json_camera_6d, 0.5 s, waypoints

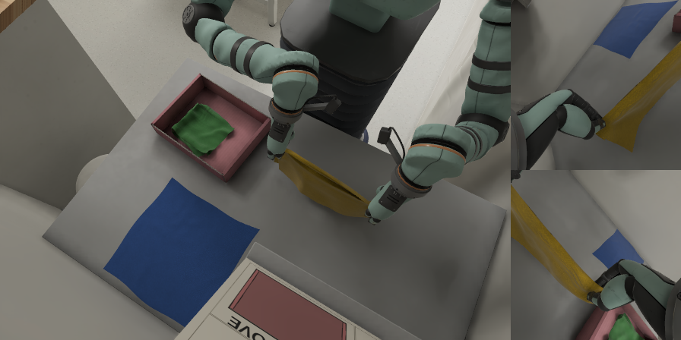R 64 -50 723, 18 11 98, -49 87 -1, 0, tips 11 36 102, 14 46 104, 4 46 104. L 243 72 659, 18 15 97, 55 -84 3, 0, tips 15 -38 102, 14 -49 105, 4 -43 103. Base. Camera 1598, -3 -36 -93
{"right": {"position": [0.064, -0.050, 0.723], "rotation": [0.853, 0.476, -0.212, -0.490, 0.872, -0.013], "gripper": 0.000, "thumb": [0.011, 0.036, 0.102], "index": [0.014, 0.046, 0.104], "middle": [0.004, 0.046, 0.104]}, "left": {"position": [0.243, 0.072, 0.659], "rotation": [-0.817, -0.527, 0.233, 0.547, -0.836, 0.027], "gripper": 0.000, "thumb": [0.015, -0.038, 0.102], "index": [0.014, -0.049, 0.105], "middle": [0.004, -0.043, 0.103]}, "base": [0.000, 0.000, 0.000]}

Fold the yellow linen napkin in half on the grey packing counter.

{"right": {"position": [0.079, -0.083, 0.735], "rotation": [0.859, 0.467, -0.210, -0.464, 0.883, 0.065], "gripper": 0.000, "thumb": [0.016, 0.056, 0.092], "index": [0.016, 0.032, 0.098], "middle": [0.004, 0.039, 0.101]}, "left": {"position": [0.258, 0.033, 0.669], "rotation": [-0.830, -0.511, 0.222, 0.512, -0.857, -0.059], "gripper": 0.000, "thumb": [0.016, -0.056, 0.092], "index": [0.017, -0.031, 0.097], "middle": [0.004, -0.038, 0.101]}, "base": [0.000, 0.000, -0.001]}
